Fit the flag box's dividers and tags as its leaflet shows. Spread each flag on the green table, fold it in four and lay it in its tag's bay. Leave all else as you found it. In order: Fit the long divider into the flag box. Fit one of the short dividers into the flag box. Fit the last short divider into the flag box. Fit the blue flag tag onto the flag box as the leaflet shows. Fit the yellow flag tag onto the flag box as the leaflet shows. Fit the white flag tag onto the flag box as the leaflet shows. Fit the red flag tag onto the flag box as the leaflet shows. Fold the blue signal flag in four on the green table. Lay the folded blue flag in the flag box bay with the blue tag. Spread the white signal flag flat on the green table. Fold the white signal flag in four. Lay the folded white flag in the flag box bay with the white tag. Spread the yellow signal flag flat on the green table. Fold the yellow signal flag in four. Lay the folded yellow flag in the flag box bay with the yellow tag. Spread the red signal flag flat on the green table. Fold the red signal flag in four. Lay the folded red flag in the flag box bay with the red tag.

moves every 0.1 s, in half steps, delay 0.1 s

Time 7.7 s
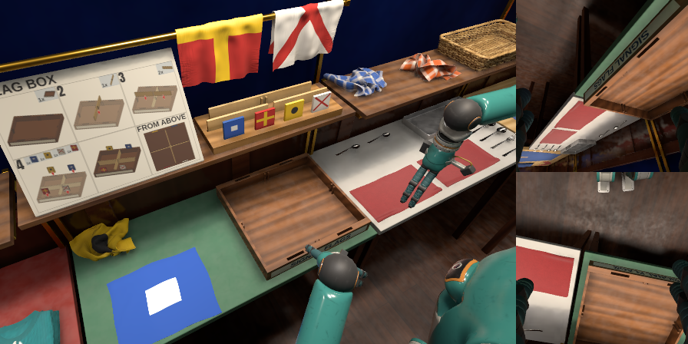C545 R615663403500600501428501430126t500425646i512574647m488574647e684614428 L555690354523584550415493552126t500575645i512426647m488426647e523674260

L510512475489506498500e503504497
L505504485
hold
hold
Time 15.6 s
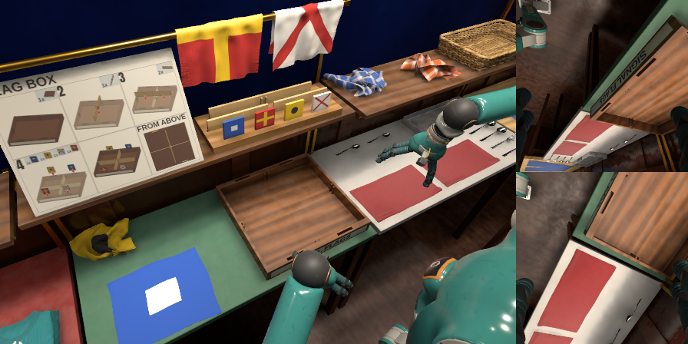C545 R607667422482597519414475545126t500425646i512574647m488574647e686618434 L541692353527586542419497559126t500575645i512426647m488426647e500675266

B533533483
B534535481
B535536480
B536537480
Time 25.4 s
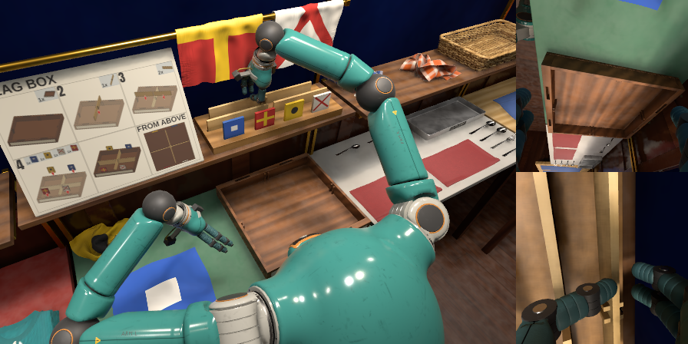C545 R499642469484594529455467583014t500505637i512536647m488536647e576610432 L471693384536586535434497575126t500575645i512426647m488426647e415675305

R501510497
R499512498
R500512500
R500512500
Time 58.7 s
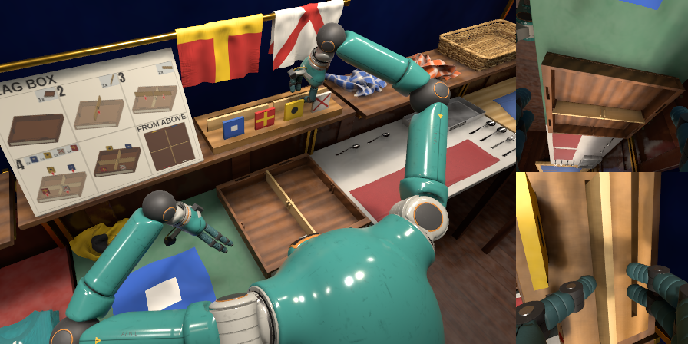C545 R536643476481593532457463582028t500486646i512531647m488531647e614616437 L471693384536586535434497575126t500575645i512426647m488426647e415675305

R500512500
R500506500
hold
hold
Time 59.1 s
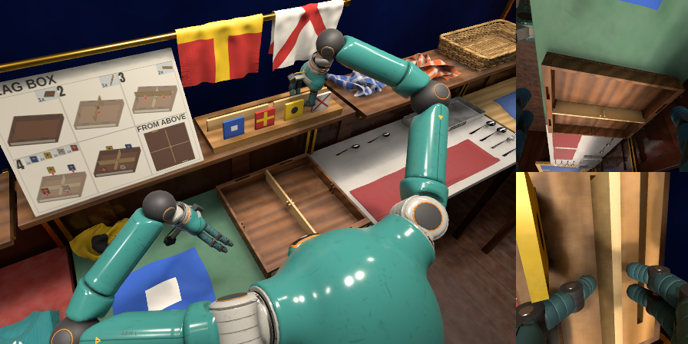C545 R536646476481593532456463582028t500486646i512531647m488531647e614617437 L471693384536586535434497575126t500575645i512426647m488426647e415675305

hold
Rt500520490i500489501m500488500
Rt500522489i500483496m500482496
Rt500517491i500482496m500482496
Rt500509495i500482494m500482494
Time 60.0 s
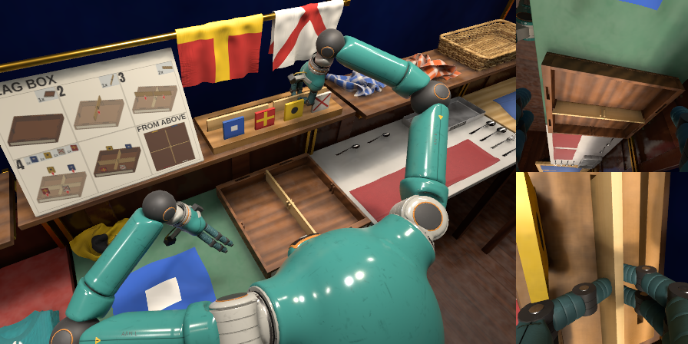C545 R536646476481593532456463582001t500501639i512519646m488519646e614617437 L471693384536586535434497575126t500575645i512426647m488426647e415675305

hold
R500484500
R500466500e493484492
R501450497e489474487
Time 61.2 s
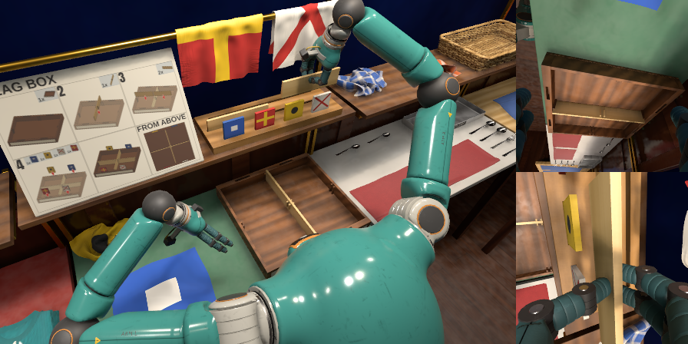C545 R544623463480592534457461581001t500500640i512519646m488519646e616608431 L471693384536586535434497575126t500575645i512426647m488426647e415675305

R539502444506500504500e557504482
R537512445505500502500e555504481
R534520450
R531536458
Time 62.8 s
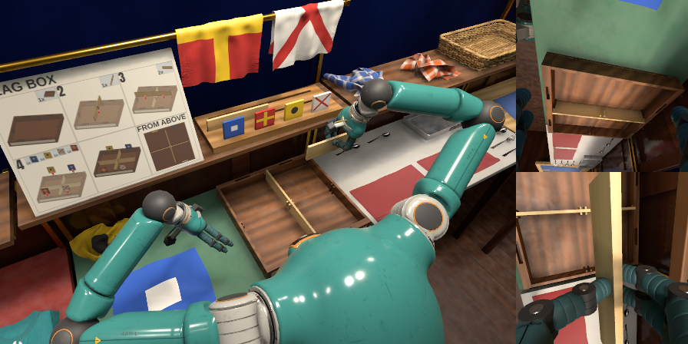C545 R562666442481593532455463581001t500500640i512519646m488519646e646624424 L471693384536586535434497575126t500575645i512426647m488426647e415674305

R506568500
R504568500e509512496
R503568501e506508498
R500566506
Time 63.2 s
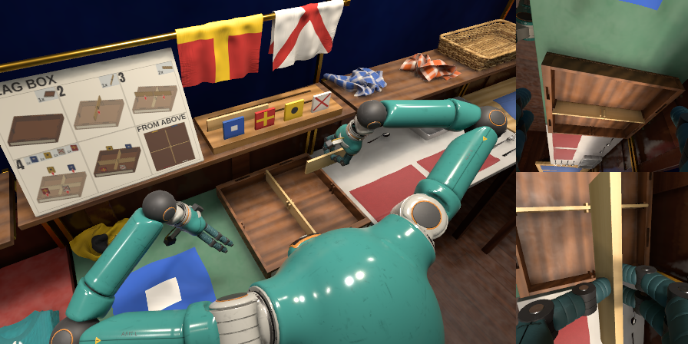C545 R563679442481593532455463581001t500500640i512519646m488519646e649627423 L471693384536586535434497575126t500575645i512426647m488426647e415675305

R497566514
R493564520
R490564523
R490564523
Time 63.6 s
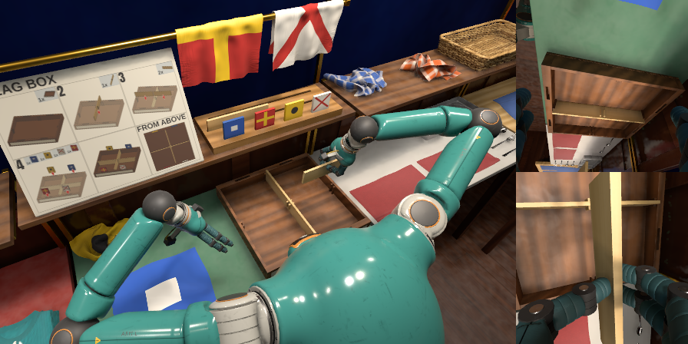C545 R561693446481593532455463581001t500500640i512519646m488519646e647630426 L471693384536586535434497575126t500575645i512426647m488426647e415674305

R490562523502500499500
R490562525
R490564525
R492564523500500500500
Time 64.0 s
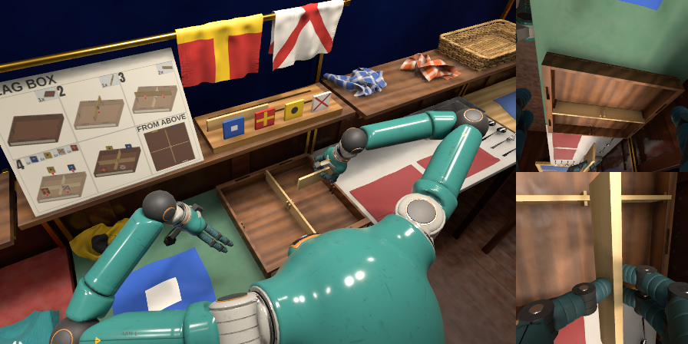C545 R559707451481593532455463581001t500500640i512519646m488519646e643634431 L471693384536586535434497575126t500575645i512426647m488426647e415674305

R491562521e476516522
R490558519
R491552516
R494542511
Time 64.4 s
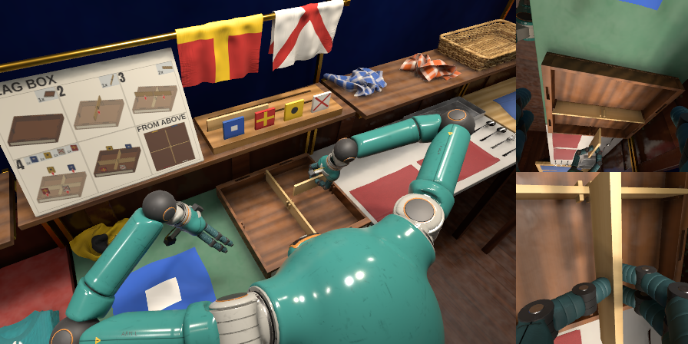C545 R557720455481593532454463581001t500500640i512519646m488519646e638638436 L471693384536586535434497575126t500575645i512426647m488426647e415675305

R495532508
R498516505
hold
R500500500
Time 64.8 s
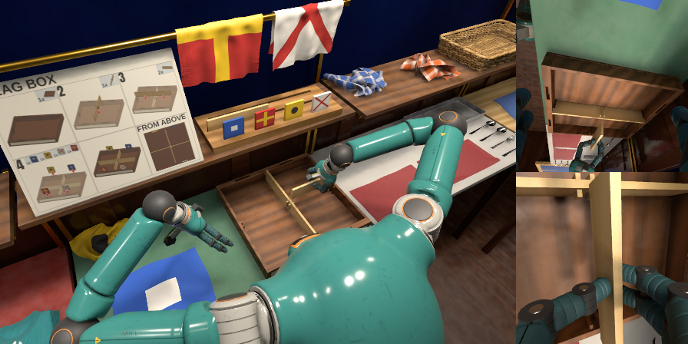C545 R556724456481593532455463581001t500500640i512519646m488519646e636641437 L471692384536586535434497575126t500575645i512426647m488426647e415674305

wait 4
R502500499
R502502499497500499500
R502504499496500500500
R501506502
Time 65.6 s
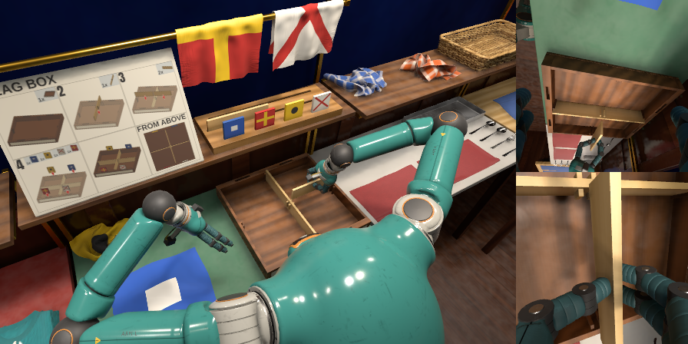C545 R556725456481593531454464581001t500500640i512519646m488519646e636641437 L471693384536586535434497575126t500575645i512426647m488426647e415675305

R503508501497498499500
R502508499497498499500
R500510500
R500512500
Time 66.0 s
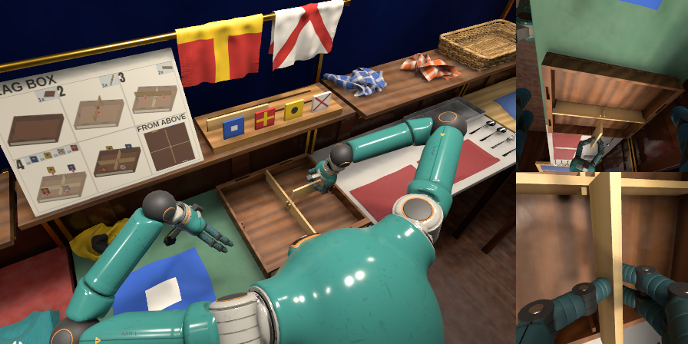C545 R557727456482594529454466582001t500500640i512519646m488519646e636641437 L471693384536586535434497575126t500575645i512426647m488426647e415675305

R500512500
R500510500
R500510500
R500510500
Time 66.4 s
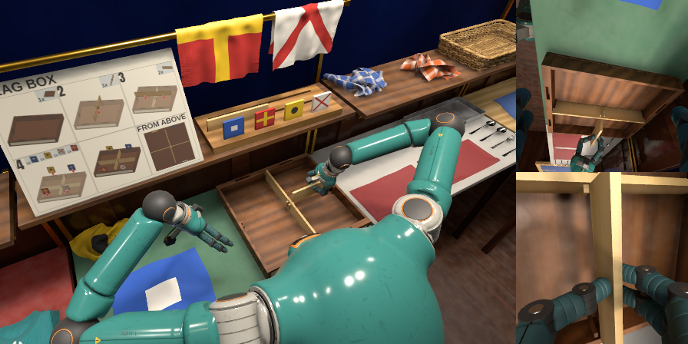C545 R557729456482594529454466582001t500500640i512519646m488519646e636643438 L471693384536586535434497575126t500575645i512426647m488426647e415675305

R500512500
R500512500
R500510500
R500510500
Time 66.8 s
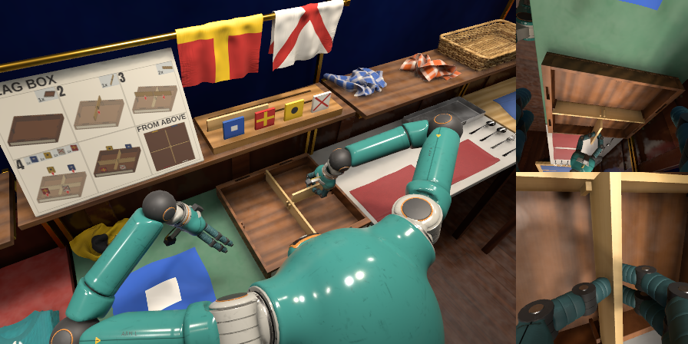C545 R557731456482594529454465582001t500500640i512519646m488519646e635644438 L471693384536586535434497575126t500575645i512426647m488426647e415675305

R500512500
R500512500
R500512500
R500510500
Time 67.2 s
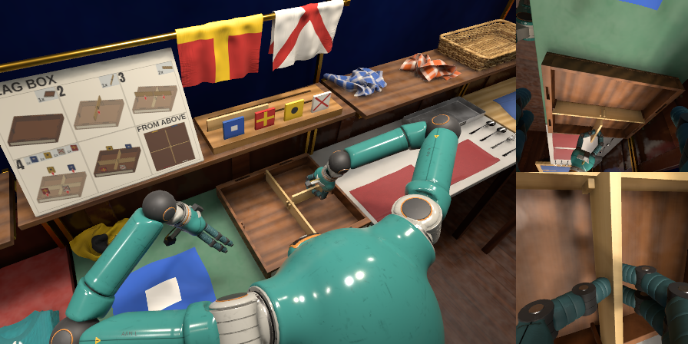C545 R557734456482594529454466582001t500500640i512519646m488519646e635645439 L471693384536586535434497575126t500575645i512426647m488426647e415675305

R500510500
R500512500
R500512500
R500512500
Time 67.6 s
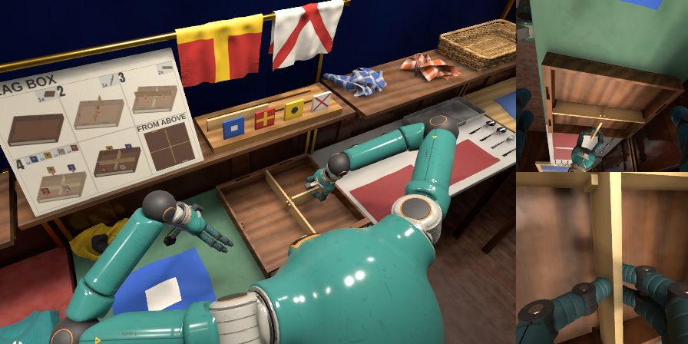C545 R557737456481594529454465582001t500500640i512519646m488519646e634647440 L471693384536586535434497575126t500575645i512426647m488426647e415675305

R500510500
R500510500
R500512500
R502512499e493500503
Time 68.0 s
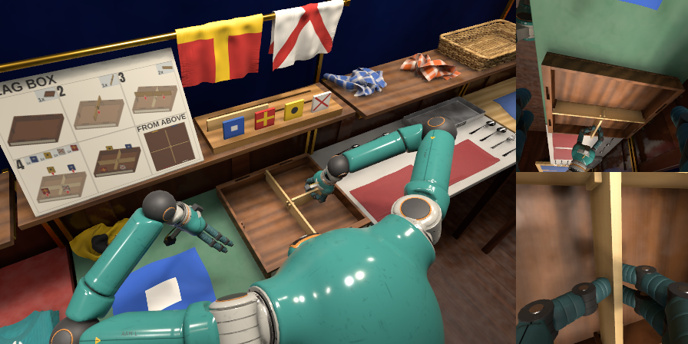C545 R557739456481594529454466582001t500500640i512519646m488519646e633648440 L471693384536586535434497575126t500575645i512426647m488426647e415675305

R502510499
R500506500
R499508498
hold
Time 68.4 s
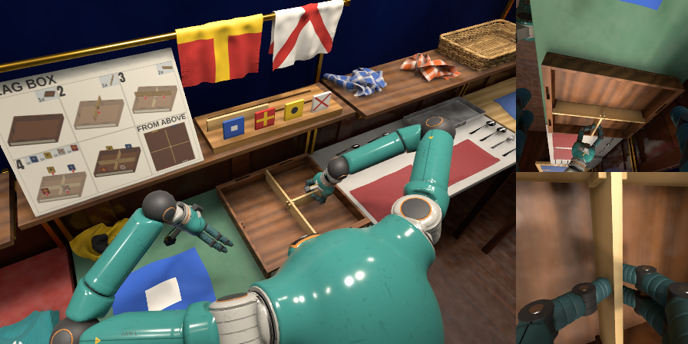C545 R557740456481594530454465581001t500501639i512519646m488519645e633648440 L471692383536586535434497575126t500575645i512426647m488426647e415674305

R500500500
hold
hold
hold
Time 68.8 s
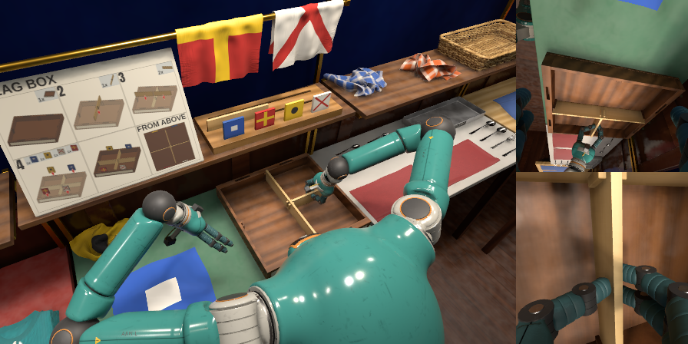C545 R557740456481594529454465582001t500501639i512519646m488519646e633648440 L471693384536586535434497575126t500575645i512426647m488426647e415675305

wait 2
Rt500493503i500506500m500506500
Rt500481505i500512499m500512499
Rt500480505
Rt500484504i500513500m500513500
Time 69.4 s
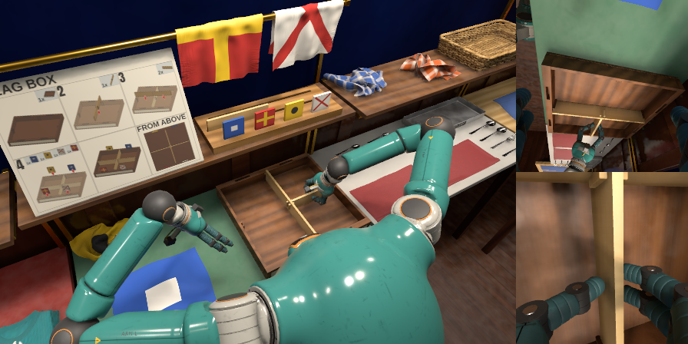C545 R557740456481594529454466582025t500486644i512528645m488527645e633648440 L471693384536586535434497575126t500575645i512426647m488426647e415675305

Rt500498501i500505501m500505501
Rt500504501i500501502m500501502
Ri500498501
Rt500503500
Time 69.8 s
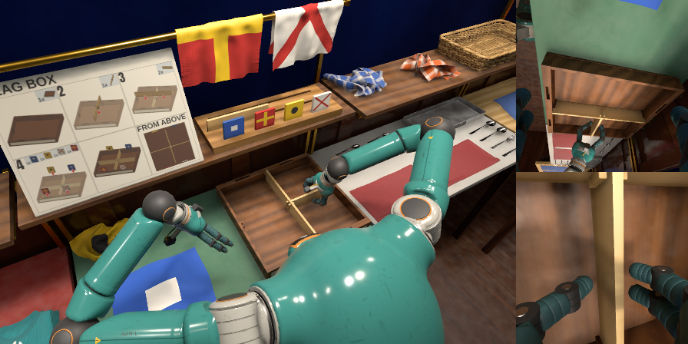C545 R557740456481594529454465582031t500484646i512532646m488532646e633648440 L471692384536586535434497575126t500575645i512426647m488426647e415675305

Rm500499500
hold
hold
R500480500
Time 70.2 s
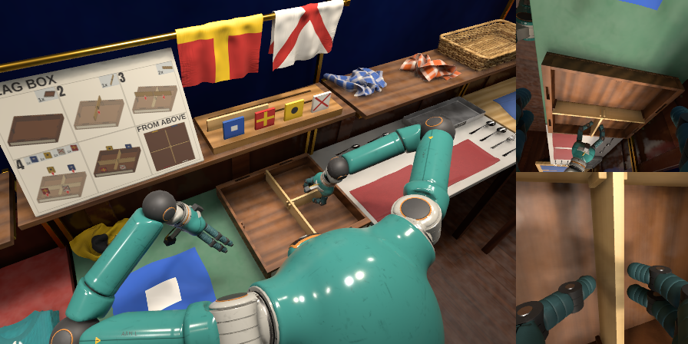C545 R557740456481594529454465582029t500486645i512532646m488532647e633648440 L471692384536586535434497575126t500575645i512426647m488426647e415675305

R499458498
R497438493
R497430486
R494426472500502500500
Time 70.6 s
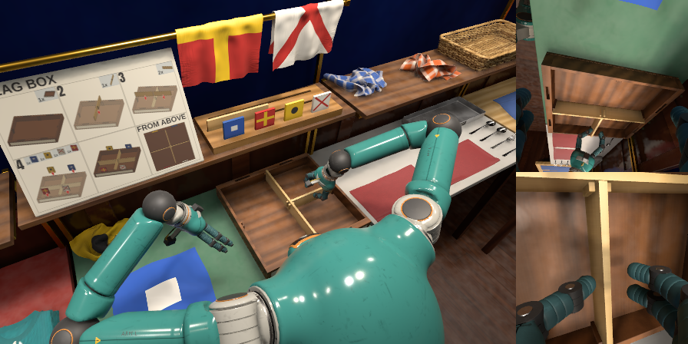C545 R556728455481594529454465582029t500486645i512532646m488531647e636642438 L471692384536586535434497575126t500575645i512426647m488426647e415675305

R489428459503504501500
R486428452
R485428450502502499500e494464496
R484428453502502499500e489462498
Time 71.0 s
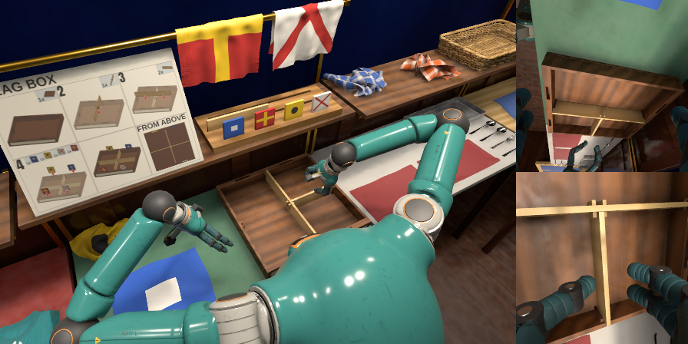C545 R554712445481593532456463582029t500486645i512532646m488531647e636636436 L471693384536586535434497575126t500575645i512426647m488426647e415675305

R482430453e483466500
R478428459500502500500e479468502
R471424464e474462499 Le499498498
R470424467e472460500
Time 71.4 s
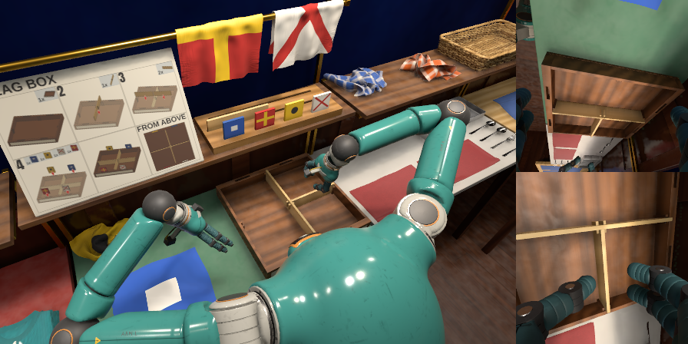C545 R549696436482593533457462582029t500486645i512532646m488531647e631628436 L471692384536586535434497575126t500575645i512426647m488426647e415674305

R469424469e465462498
R467420470e469458497
R469424469e466460496
R468420472e467456491
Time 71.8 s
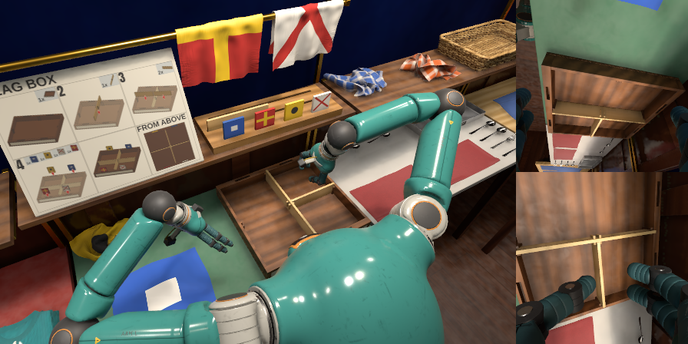C545 R542679430482593533457462582029t500486645i512532646m488531647e624619435 L471692384536586535434497575126t500575645i512426647m488426647e415674305

R467424476500500500500
R465424481501500502500
R462422485
R461422487503500501500
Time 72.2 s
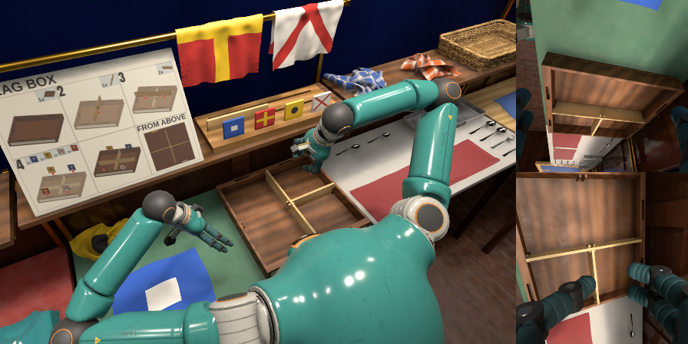C545 R535663425481593533457462582029t500486645i512532646m488531647e616611433 L471693384536586535434497575126t500575645i512426647m488426647e415674305

R461422487
R463422487503500501500
R461422489e462464480
R458426497503500501500e460466479
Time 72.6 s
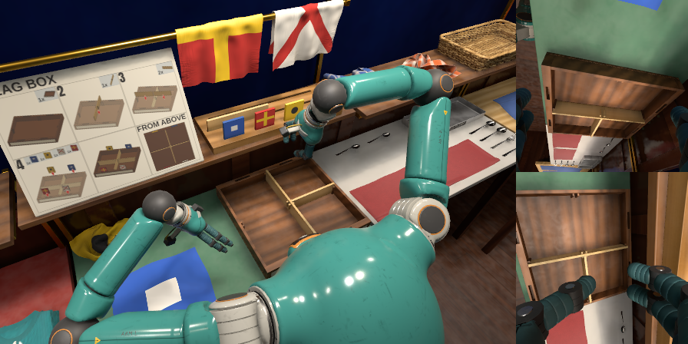C545 R527646423481592535458461582029t500486645i512532646m488531647e607604430 L471693384536586535434497575126t500575645i512426647m488426647e415674305

R455432505503500503500e455474483
R447442518e453482488
R442450533503500503500e450484487
R437456542
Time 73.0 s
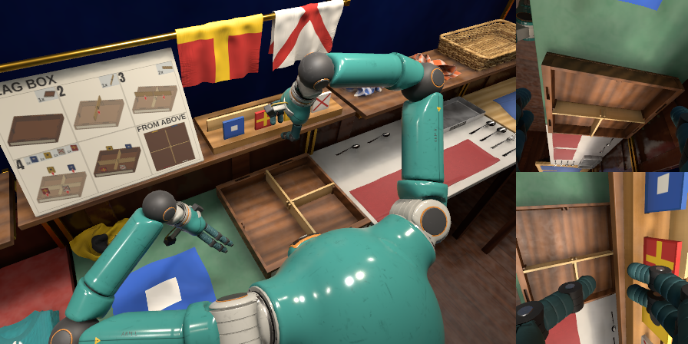C545 R514631427480591536459458581029t500486645i512532646m488531647e597599427 L471693384536586535434497575126t500575645i512426647m488426647e415674305

R436460544503500503500
R439472552503500501500
R443488558500500500500
R448504565497500499500
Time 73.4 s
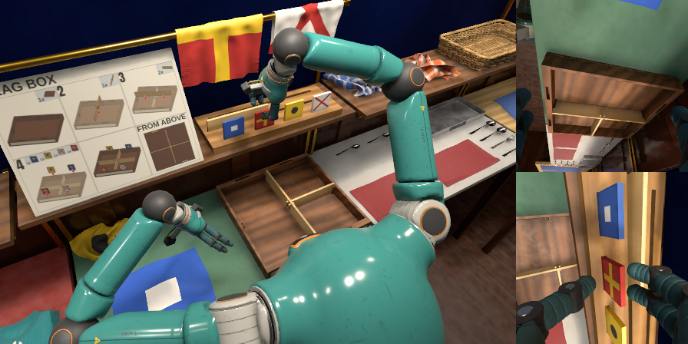C545 R502627437480591536458458581029t500486645i512532646m488531647e584600425 L471693383536586535434497575126t500575645i512426647m488426647e415674305

R451516568495498498500
R457526562495498498500
R466530550497500499500e465520505
R479530534e482510503
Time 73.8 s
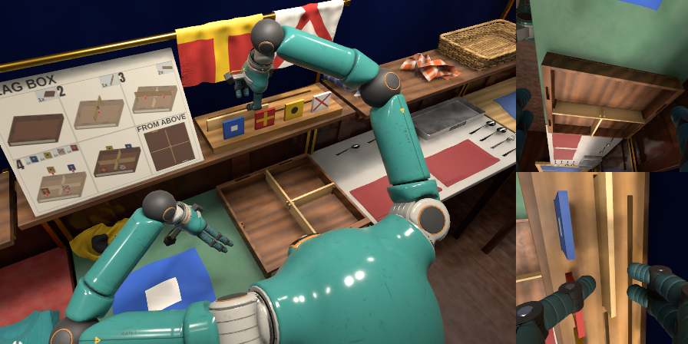C545 R493631450481593533457463582029t500486645i512532646m488531647e574605427 L471693384536586535434497575126t500575645i512426647m488426647e415674305

R488530520500500500500e492512507
R495520508
hold
hold
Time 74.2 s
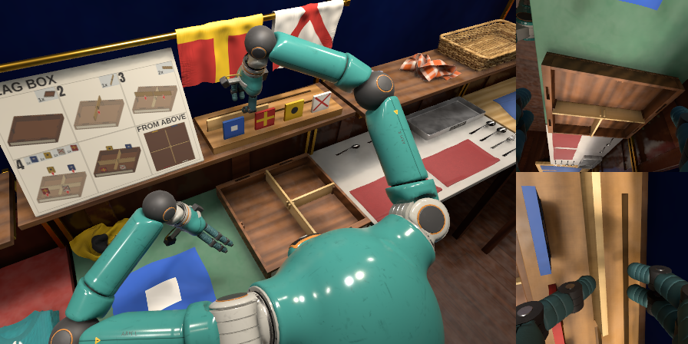C545 R491636452482593532457463582029t500486645i512532646m488531647e573606428 L471692384536586535434497575126t500575645i512426647m488426647e415674305

hold
R500504500
R500512500
R500518500
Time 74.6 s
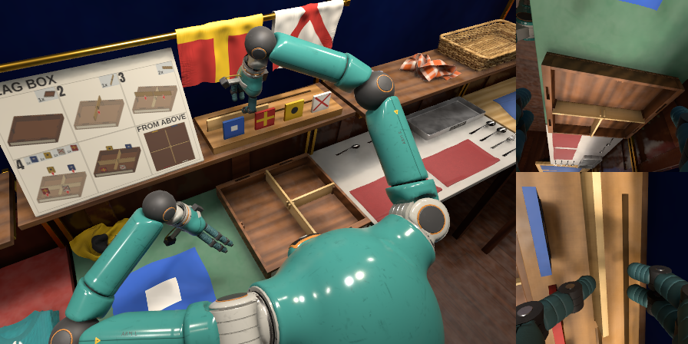C545 R491637452482593532457463582029t500486645i512532646m488531647e573607428 L471693384536586535434497575126t500575645i512426647m488426647e415674305

R500522500
R500522500
R500522500
R500522500
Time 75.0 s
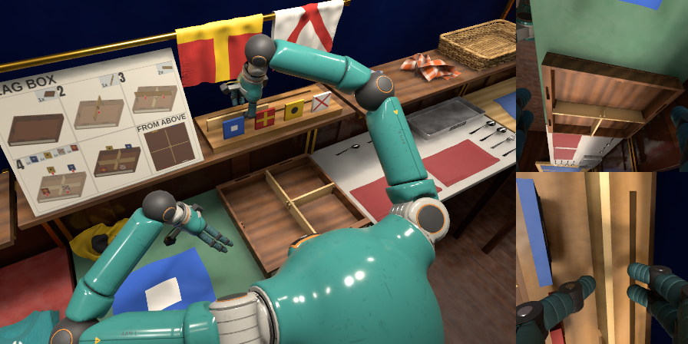C545 R491641452481593533457462582029t500486645i512532646m488531647e574609430 L471693384536586535434497575126t500575645i512426647m488426647e415674305

R500524500
R500518500500502500500
R500512500
hold
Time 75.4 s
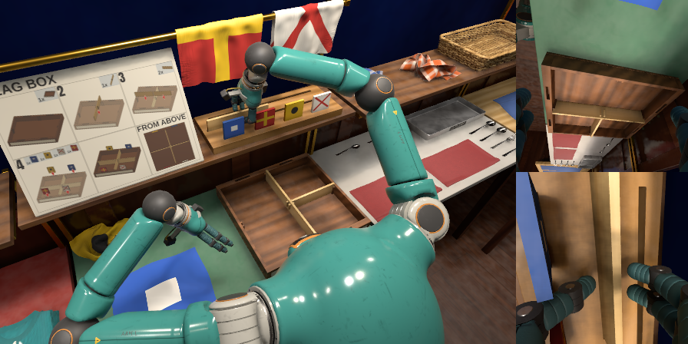C545 R491645452482593533458462582029t500486645i512532646m488531647e575610431 L471693384536586535434497575126t500575645i512426647m488426647e415674305

hold
hold
R500500500t500519492i500489501m500489501
Rt500522490i500484497m500483497
Ri500483496m500483496
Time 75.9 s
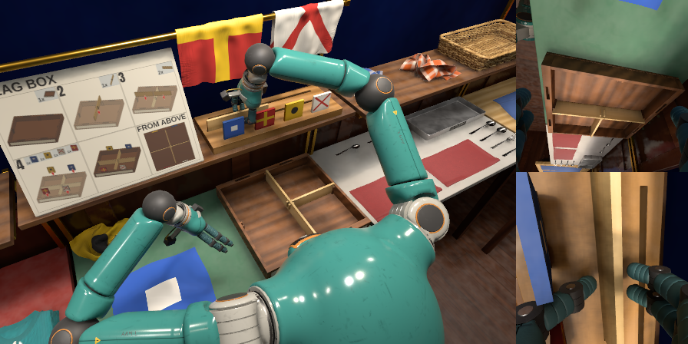C545 R491645452482593533458462582014t500495642i512527647m488526647e575610431 L471693384536586535434497575126t500575645i512426647m488426647e415674305

Rt500508495i500483495m500483494
Rt500510494i500483494m500482493
Ri500483494m500482493
Rm500482493
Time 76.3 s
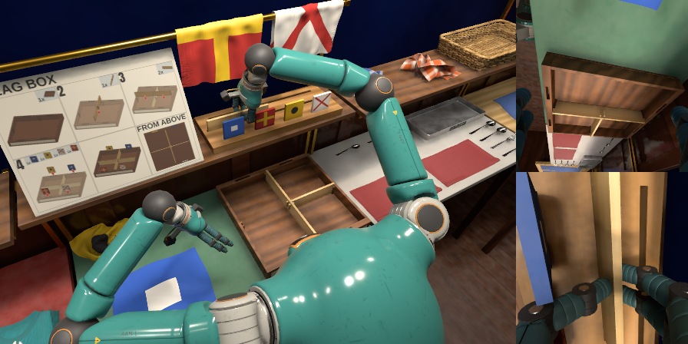C545 R491645452482593533458462582001t500501639i512519645m488519645e575610431 L471693384536586535434497575126t500575645i512426647m488426647e415674305

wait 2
R500486500t500512493i500485494
R500468500
R501450497
R502444495e493474477
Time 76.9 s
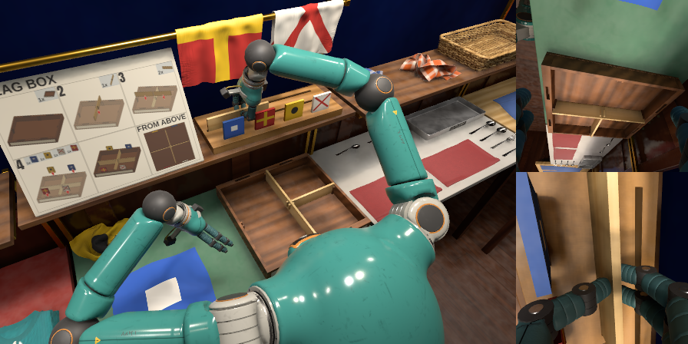C545 R491641452482593533458462582001t500500639i512519645m488519645e574608429 L471693384536586535434497575126t500575645i512426647m488426647e415674305

R505438492
R508436486
R512446476
R520456464
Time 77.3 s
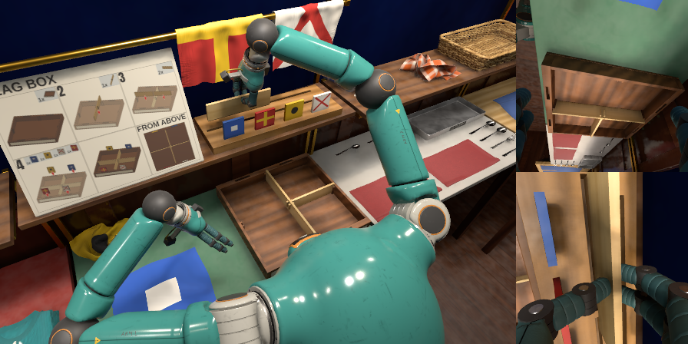C545 R493628450482593533458463583001t500500639i512519645m488519645e572603424 L471693384536586535434497575126t500575645i512426647m488426647e415674305

R530468456503500501500
R534482450
R540494448503500503500e547482499
R542502447505498502500
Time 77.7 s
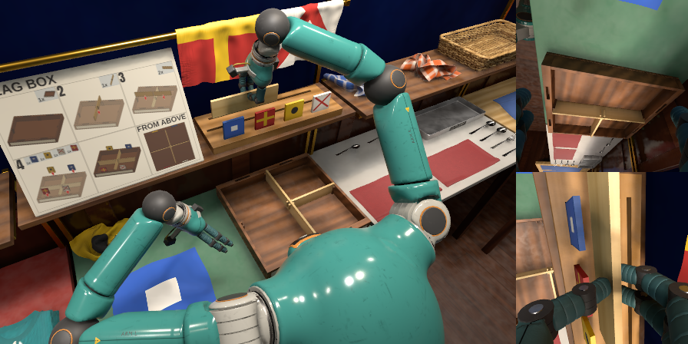C545 R499622440481592534458461582001t500500639i512519645m488519645e580599424 L471693384536586535434497575126t500575645i512426647m488426647e415674305

R542506447505498502500
R541510450
R537524458
R534536465
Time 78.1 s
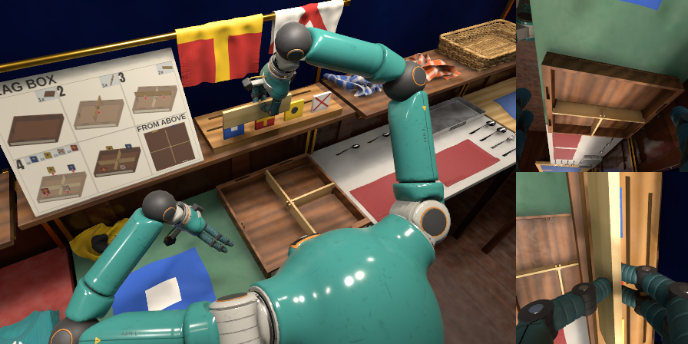C545 R508624430479590537458457580001t500500639i512519645m488519645e590598424 L471692384536586535434497575126t500575645i512426647m488426647e415674305

R532546471497500497500
R532550471494500496500e525508510
R532552471494500496500e527508509
R530552473495498498500e525510510
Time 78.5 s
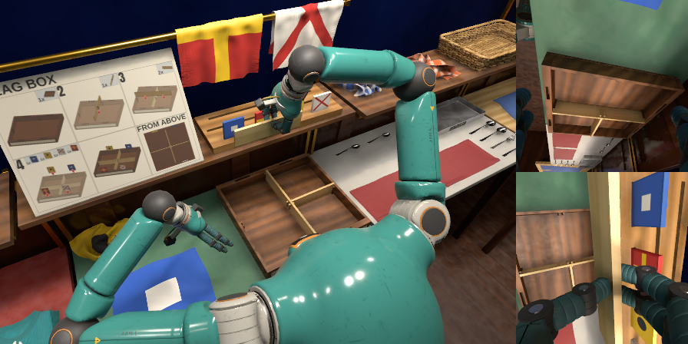C545 R515634423480591535457460581001t500500639i512519645m488519645e596599427 L471692384536586535434497575126t500575645i512426647m488426647e415674305

R526556479497498497500e520514512
R519556484497500497500e513514512
R512562491e506518515
R506564498e506518515
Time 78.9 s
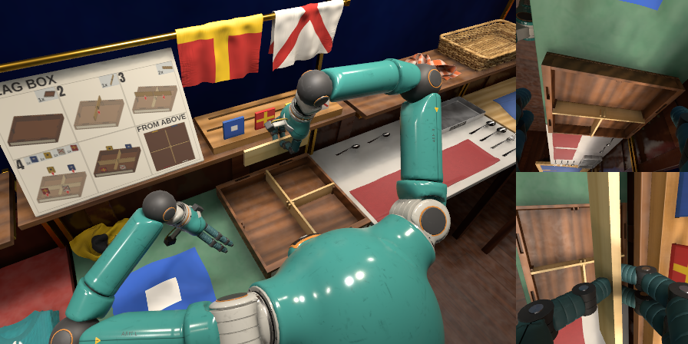C545 R520646419482593533456462581001t500500639i512519645m488519645e599603429 L471692384536586535434497575126t500575645i512426647m488426647e415674305

R504568500500498500500
R504566500
R504566500
R504566500
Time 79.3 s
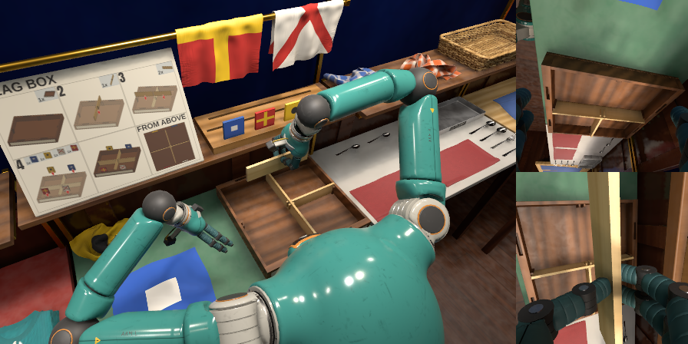C545 R521661419481592533455462581001t500500639i512519645m488519645e599607433 L471693384536586535434497575126t500575645i512426647m488426647e415674305

R504566500502500499500
R504566500
R503566501e490520513
R503566503501498502500
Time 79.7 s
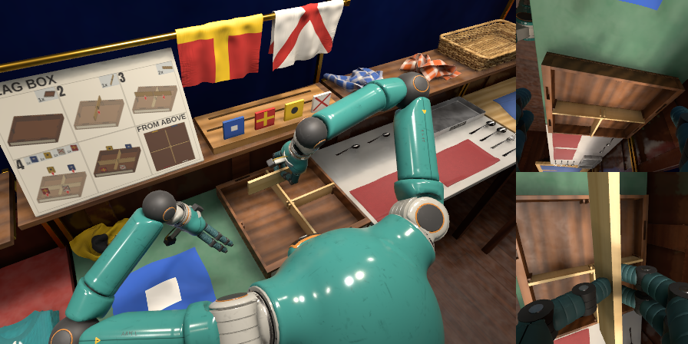C545 R522675419482592534455461581001t500500639i512519645m488519645e597612436 L471693384536586535434497575126t500575645i512426647m488426647e415674305

R499564509
R494562517500500500500
R491562521
R489562521
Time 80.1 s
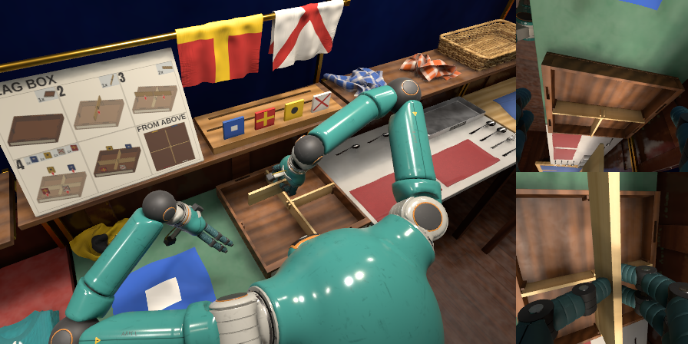C545 R521689421481592534455461580001t500500639i512519645m488519645e594619440 L471692384536586535434497575126t500575645i512426647m488426647e414674305

R490560523
R488560524e485532512
R488560524e485530510
R489562521
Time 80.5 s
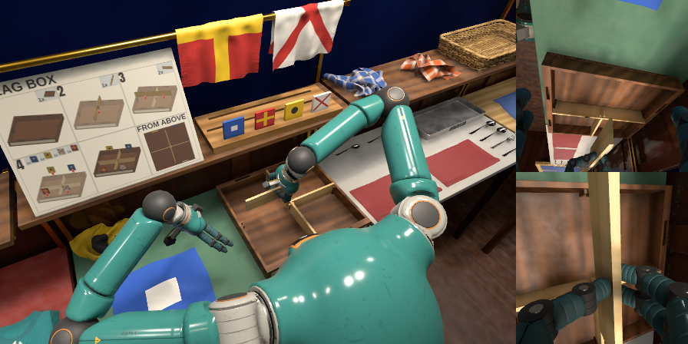C545 R519702426481592534455461580001t500500639i512519645m488519645e591626443 L471692384536586535434497575126t500575645i512426647m488426647e415674305

R490566519
R488560518
R489558515
R492552512
